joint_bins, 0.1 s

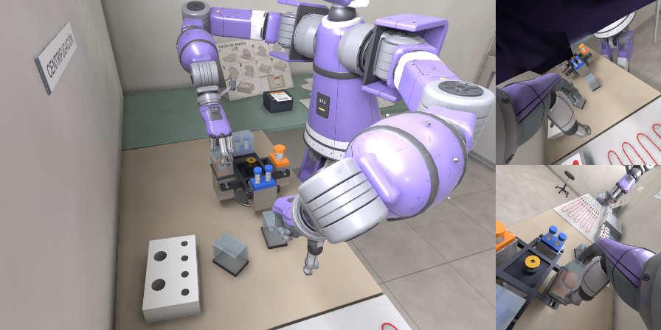R joints 110 46 -114 119 89 -36 -7, 379 -48 187, 4 -3 -100, 22 97 -2, 66, tips 15 3 125, 24 84 126, 6 84 125, -11 43 56. L joints 100 52 -90 50 124 -103 -108, 467 370 251, 0 0 -100, 34 94 0, 61, tips 15 -9 124, 24 -84 125, 6 -84 126, -10 -40 66. Torso joints 527. Base. Camera 733 610 657, -46 -68 -56, -83 56 0

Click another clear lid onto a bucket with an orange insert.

126 134 126 139 98 132 148 136 128 128 128 128 128 128 128 128 128 128 128 128 128 128 128 127 128 128 128 162 128 128 128 128 128 128 128 128 128 128 128 128 128 128 128 128
